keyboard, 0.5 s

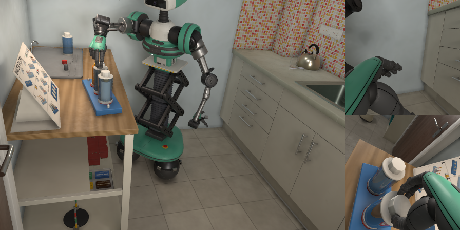R -310 497 1415, 0 100 0, 0 0 -100, 36, tips 15 21 124, 24 72 125, 6 72 125, -10 41 57, -22 41 51. L 373 1023 1927, 65 55 53, 27 48 -83, 96, tips 15 12 123, 21 -106 124, 4 -106 125, -13 -107 122, -28 -104 102. Base. Camera 1532, 6 47 88, 99 -12 0

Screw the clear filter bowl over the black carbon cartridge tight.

R> a1 s1 e54 x15
